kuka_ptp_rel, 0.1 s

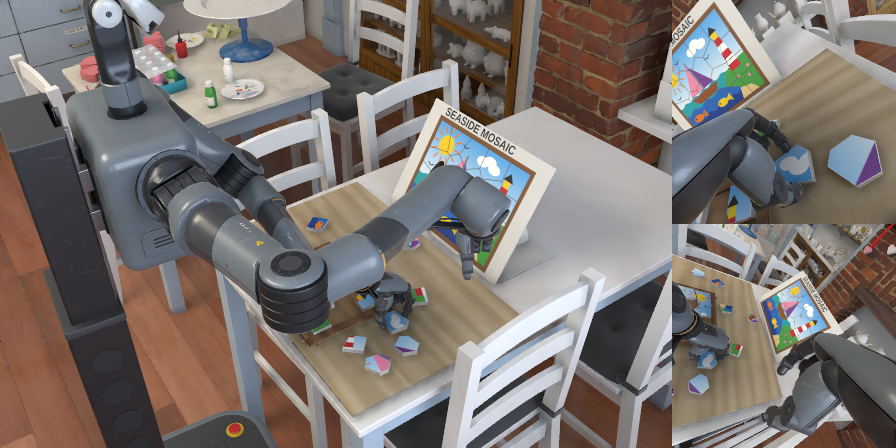R joints 14 92 -14 109 113 -57 -35, 522 -364 1015, 0 0 -100, 62 78 0, 27, tips 17 16 123, 26 76 125, 6 43 75, -13 40 67. L joints 47 -7 -86 65 9 -84 107, 469 -186 759, 1 1 -100, -97 -23 -1, 25, tips 17 -16 123, 26 -72 124, 6 -44 72, -13 -40 64. Torso joints 680. Base. Camera -150 -1223 1903, 35 73 -59, 88 -47 -6

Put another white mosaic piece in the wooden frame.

R: PTP_REL {A1 -0.03, A2 -0.01, A3 -0.04, A4 0.06, A5 -0.07, A6 0.08, A7 0.03}
R: GRIP(26.8)
L: PTP_REL {A1 1.21, A2 1.52, A3 -1.09, A4 2.52, A5 1.05, A6 -0.26, A7 0.56}
L: GRIP(9.9)
L: SET_middle({middle_x 0.0, middle_y -0.1, middle_z -2.2})
L: SET_ring({ring_x 0.0, ring_y 0.0, ring_z -2.2})
